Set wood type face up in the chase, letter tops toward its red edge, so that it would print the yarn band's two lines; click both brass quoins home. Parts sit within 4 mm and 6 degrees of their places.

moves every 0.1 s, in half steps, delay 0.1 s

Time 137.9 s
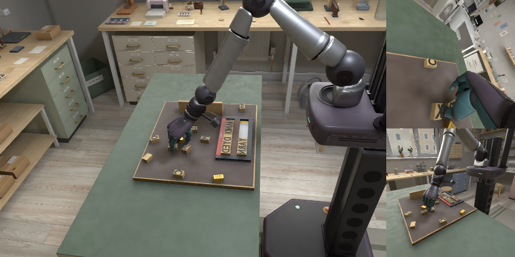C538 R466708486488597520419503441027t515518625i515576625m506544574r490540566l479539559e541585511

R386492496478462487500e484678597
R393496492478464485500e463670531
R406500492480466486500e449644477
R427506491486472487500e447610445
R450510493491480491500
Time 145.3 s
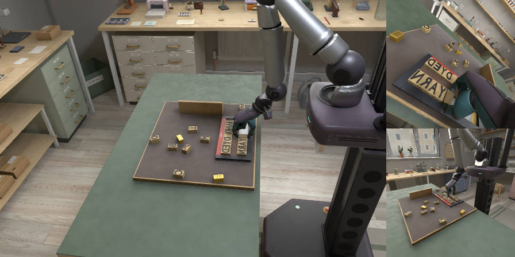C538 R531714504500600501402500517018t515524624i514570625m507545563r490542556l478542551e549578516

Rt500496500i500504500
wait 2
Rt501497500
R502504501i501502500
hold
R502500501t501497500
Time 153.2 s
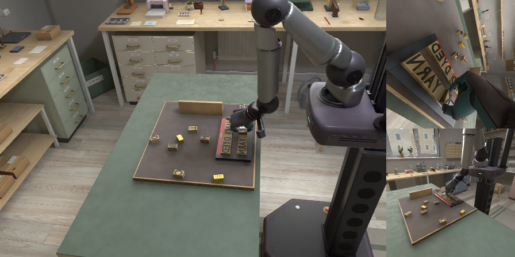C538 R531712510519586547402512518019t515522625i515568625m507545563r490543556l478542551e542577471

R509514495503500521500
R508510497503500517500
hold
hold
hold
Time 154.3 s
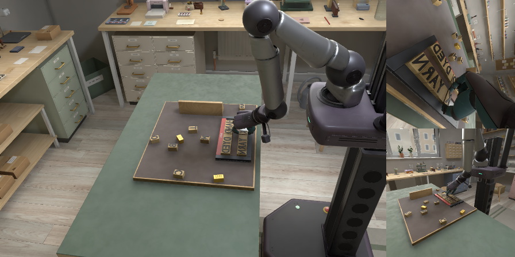C538 R532714509509587549402500518022t515521625i515570626m507545563r490543556l478542551e536584472

Rm500500501
Ri500502500m500499505r500500503l501498503
Rt500501500m500499506r500498506l500498505
Rm500500506r500499504l500499504
Rm500500506r500498505l500500502
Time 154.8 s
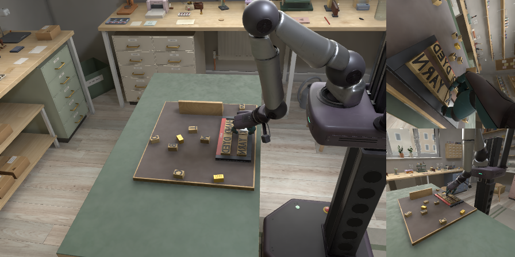C538 R532714509509587549402500519026t515518625i515574626m507544568r490542560l478540555e536584472

R502492501m500499505r500499504l500500502
R502472501r500498503
R494460495497500501500t500499500i500502500r500500502l500500502
R477462482493500501500r500500502
R451476463488502503500i500501500l501500502
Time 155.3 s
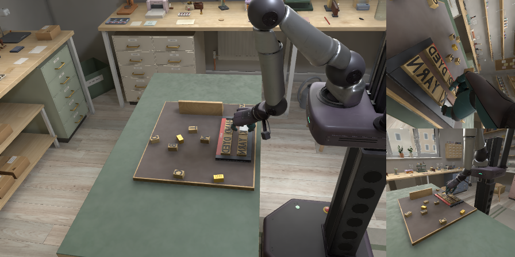C538 R531709508509587549402500519026t515519625i515575626m507543574r490540565l478540558e540579471

R423488443483504503500
R405496429478504505500
R394498421475504506500e523480489
R391498418475504506500e514490489
R387498416474506507500
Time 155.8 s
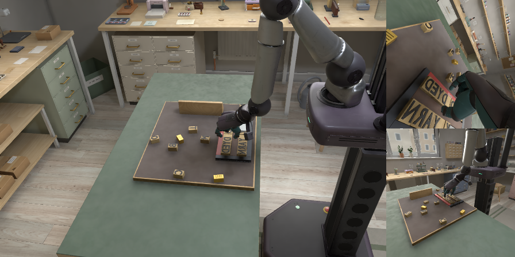C538 R515707496508592537402500521026t515518625i515576626m507543574r490540566l479539559e547572469

R388498414472506507500
R387500416472506507500
R389500417472504507500
R389500417474504507500
R392500421476506508500
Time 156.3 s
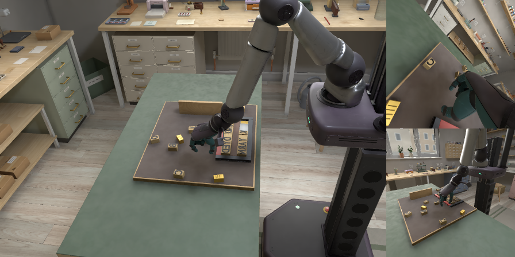C538 R488707475505599516403500525026t515518625i515576626m507543574r490540566l479539559e546574464

R401500425476506508500
R417502437479504507500
R436504453484502506500
R460510472491502505500
R480514486
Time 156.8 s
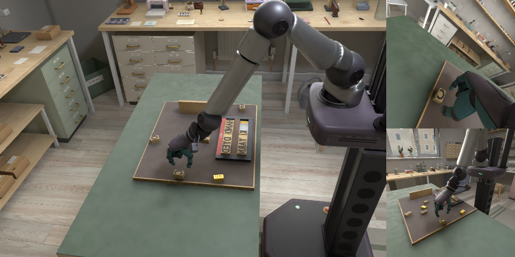C538 R468708460501600501404500528026t515518625i515576626m507543574r490540566l479539559e542581459

R495514496
hold
hold
R504502502
hold
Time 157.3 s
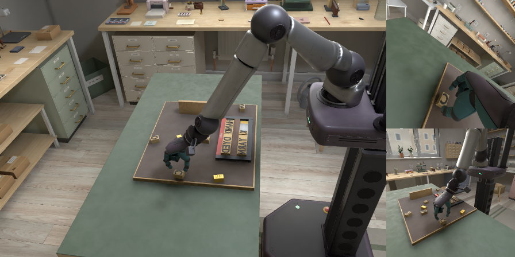C538 R466709459500600500404500529026t515518625i515576626m507543574r490540566l479539559e540583458

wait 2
R505518503498500499500
R505532504
R505538504
R503530504500498500500t500506500i500494500
R504518502
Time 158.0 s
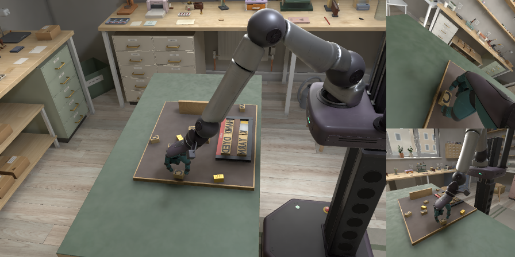C538 R467714459500600499404500529026t515518625i515576626m507543574r490540566l479539559e538586458

Rt500506500i500494500
Rt500501500i500498500
Rt500506498i501493498r500500499
Rt500512497i501488497m500500497r500500497l500500498
Rt501515496i502485496
Rm500500497r500500497l501500497
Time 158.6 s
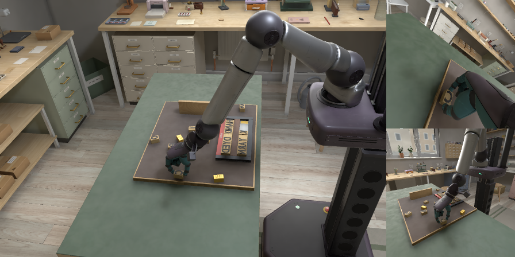C538 R467716459500600500404500528018t515523624i515570625m507543573r490540565l479540559e537587459

R504498502m500500497r500500497
R504476502m500500497r500500497l501501498
R506454505m500500497r500500497l500500498
R521444517
R541454535499500497500m500500497r500501497l500500498
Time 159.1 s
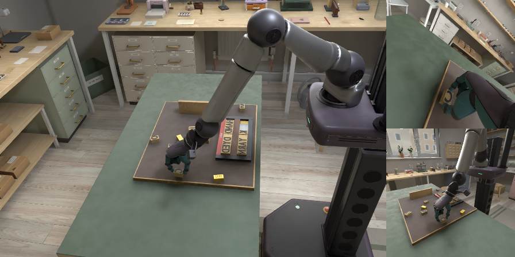C538 R467712459500600500404500528017t515524624i516570625m507543568r490540561l479540555e539585458

R570474563498498495500e524446570
R592490585498496495500m500500497r500501498l500501498
R608500597498494495500
R615502601498494495500m500501498r499501498
R617502602497494492500
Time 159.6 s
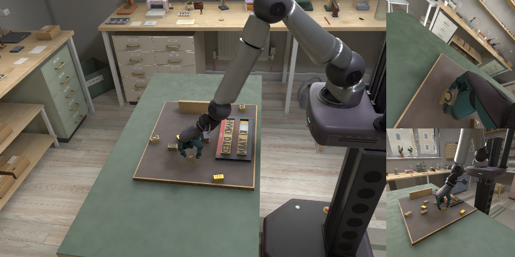C538 R481706472503600499404503526017t515524624i516570625m507543564r490541557l479541552e544574475

R617500602497494492500m500501499r500501499l500501499
R618502604497494492500
R619502603497494492500
R618502604499494493500
R617502602499494493500
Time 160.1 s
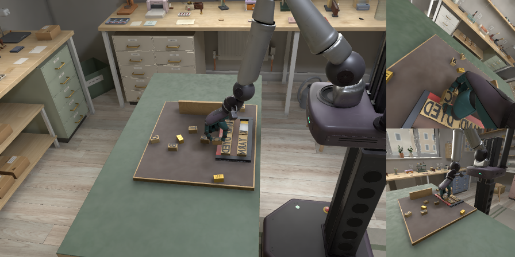C538 R507706494508600498403509522018t515524624i516570625m507545562r490542556l478542551e553569503

R611502596499494493500
R600502587498496495500
R579506570498496495500e579498574
R558514550
R532522529
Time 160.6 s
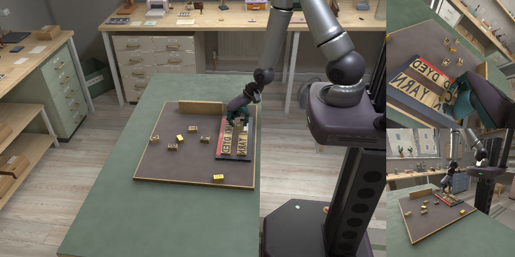C538 R528706513512599497403513519018t515524624i516570625m507545562r490542556l478542551e570567525

R514528511
R504524502
hold
Rt502514497r499501500
hold
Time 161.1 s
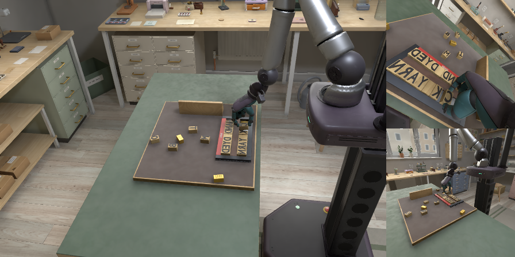C538 R533710518514599497403514517018t515524624i516570625m507545562r490542556l478542551e572571532

R503502499
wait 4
R501502498
hold
hold
hold
R499504497
R497508496
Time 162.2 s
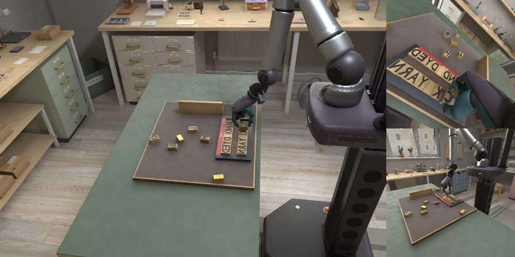C538 R533710517514599497403514518018t516524624i516570625m507545562r490543556l478542551e571571532

R495510496
R495510497
R499510497501500507500
R504512495502500514500
R508514493503500521500
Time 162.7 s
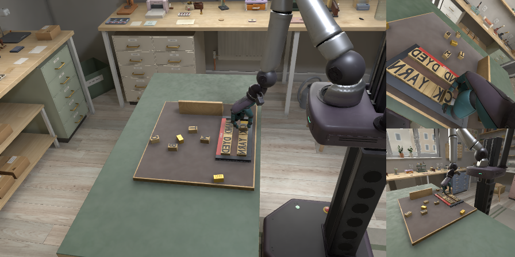C538 R532712517514599497403514518018t516523624i516569625m507545562r490543556l478542551e570573532

R511516492505500522500
R507510495503500517500
hold
hold
hold
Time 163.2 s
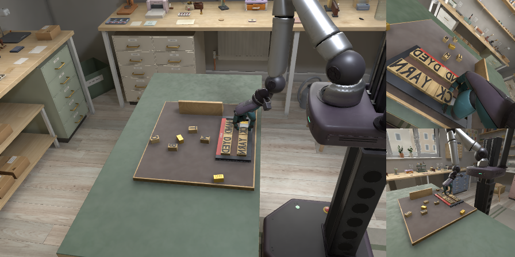C538 R533714516500600499402500518019t516523624i516569625m507545562r490543556l478542551e571580541

R503502499t501512498i500491498
Rt500504499i500497499
R503502499t500499500i500501500
Rt500497500i501503500
Rt500497500
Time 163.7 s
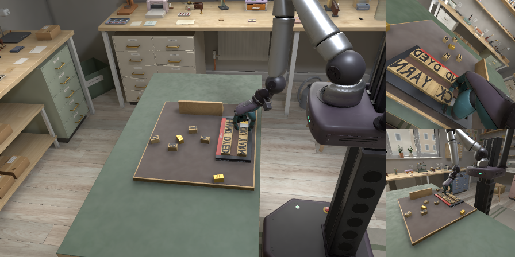C538 R533714516500600499402500518020t516522624i515570625m507545562r490543556l478542551e571580541

hold
Ri500501500m500499504r500499502l500499501
Rm500498507r500500504l500499503
R503498499i499502500m500499509r500499504l500499503
R503482499r501497504l501498505
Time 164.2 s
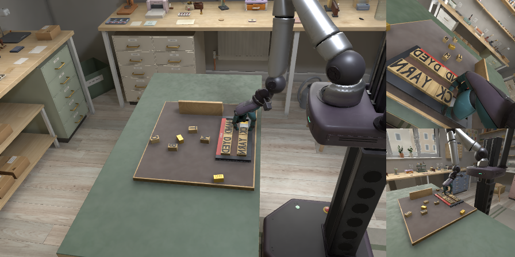C538 R533714516500600499402500518024t516519624i516573625m507543568r490542559l478541553e571580541

R498464499t499498500i499503500m499501504r500498504l501499503
R479458498504498500500r500499505l500500503
R455468496507494499500m500500502r500501503l500500502
R419482492514488498500r500500502
R392494489517486497500l501500501
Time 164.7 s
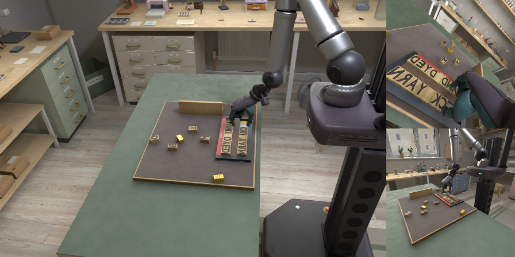C538 R529707516501600502401500516027t515518624i515576625m506543574r490540565l478539558e573573534

R370500488521482499500l501500501
R362500486522482500500e420502412
R360500485524480501500e423508411
R360500485524480501500e427514409
R359502487524480501500e429520408
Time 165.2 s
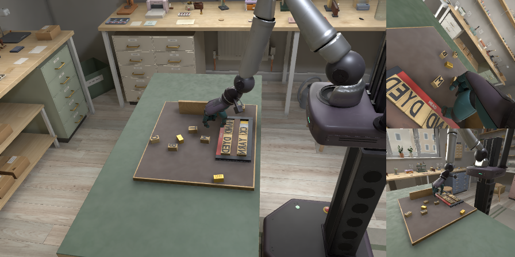C538 R503707514501599516400500504027t515517624i515576625m506543574r490540566l479539559e556573517

R359500487524480501500
R361500488523480502500
R361500488523480502500
R363502489522480504500
R363502489524480505500
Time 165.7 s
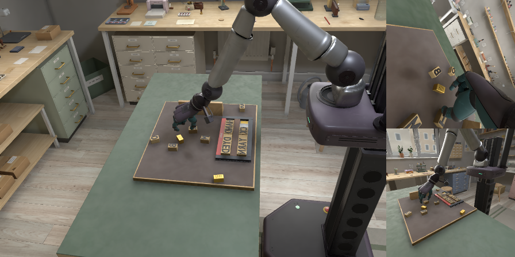C538 R469707512496594534401501487027t515517624i515576625m506543574r490540566l479539559e541579497

R372502489522482506500
R385502490520484505500
R410504494515488505500
R435508497512490503500
R465512499507494504500
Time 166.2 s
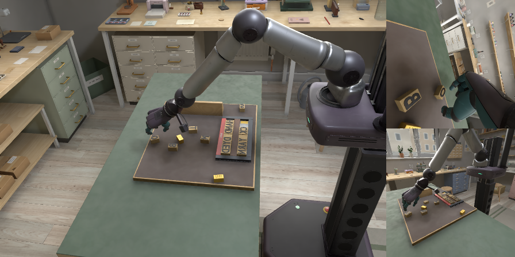C538 R444707510489588546403501476027t515517624i515576625m506543574r490540566l479539559e530592481

R487516500
hold
R503508504
hold
hold
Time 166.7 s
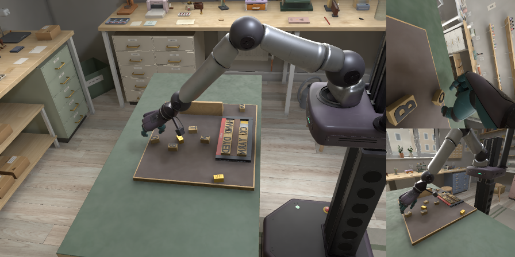C538 R440709510487586549404500473027t515517624i515576625m506543574r490540566l479539559e528597479

hold
hold
hold
R504500502
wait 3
R503516504
R505530504
R505536504
